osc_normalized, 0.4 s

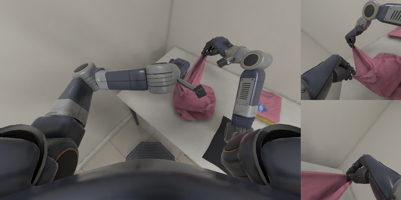R 595 -297 1063, 55 19 -81, 77 27 58, 0, tips 13 43 125, 21 49 125, 6 52 126, -12 47 122, -28 49 109. L 411 -135 1062, 28 -18 -94, -79 52 -34, 0, tips 14 -61 119, 23 -50 126, 5 -41 122, -12 -47 122, -28 -49 109. Base. Head 0 60. Camera 100 -2 1409, 50 0 -87, 0 -100 0

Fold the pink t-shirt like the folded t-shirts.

[-0.164, -0.230, 0.000, 0.001, 0.009, -0.062, 1.00, 0.000, 0.000, 0.000, 0.000, 0.000, 0.000, 0.000, 0.000, 0.000, 0.000, 0.000, 0.000, 0.000, 0.000, 0.000, -0.117, -0.182, 0.003, -0.002, 0.003, -0.070, 1.00, 0.000, 0.000, 0.000, 0.000, 0.000, 0.000, 0.000, 0.000, 0.000, 0.000, 0.000, 0.000, 0.000, 0.000, 0.000, 0.079, 0.080, 0.073, 0.000, 0.000]
